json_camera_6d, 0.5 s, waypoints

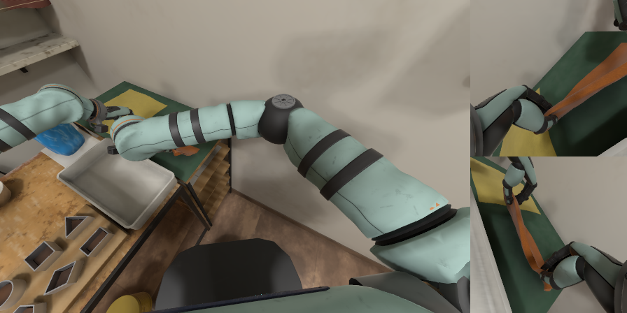R -212 -23 517, -5 54 84, 7 -83 55, 0, tips 14 37 102, 18 48 105, 4 48 104. L -371 -102 566, -5 53 84, -38 77 -51, 0, tips 14 -36 103, 17 -48 105, 3 -45 104. Base. Camera 497, 2 -56 -83
{"right": {"position": [-0.212, -0.023, 0.517], "rotation": [-0.996, -0.088, -0.001, 0.073, -0.834, 0.546], "gripper": 0.000, "thumb": [0.014, 0.037, 0.102], "index": [0.018, 0.048, 0.105], "middle": [0.004, 0.048, 0.104]}, "left": {"position": [-0.371, -0.102, 0.566], "rotation": [0.925, 0.342, -0.165, -0.377, 0.773, -0.510], "gripper": 0.000, "thumb": [0.014, -0.036, 0.103], "index": [0.017, -0.048, 0.105], "middle": [0.003, -0.045, 0.104]}, "base": [0.000, 0.000, 0.000]}

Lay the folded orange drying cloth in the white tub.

{"right": {"position": [-0.238, -0.024, 0.452], "rotation": [-0.966, 0.064, -0.250, -0.194, -0.818, 0.542], "gripper": 0.000, "thumb": [0.015, 0.048, 0.097], "index": [0.017, 0.037, 0.101], "middle": [0.004, 0.043, 0.102]}, "left": {"position": [-0.399, -0.099, 0.499], "rotation": [0.934, 0.310, -0.178, -0.357, 0.773, -0.524], "gripper": 0.000, "thumb": [0.014, -0.049, 0.097], "index": [0.017, -0.036, 0.100], "middle": [0.004, -0.042, 0.103]}, "base": [0.000, 0.000, 0.000]}
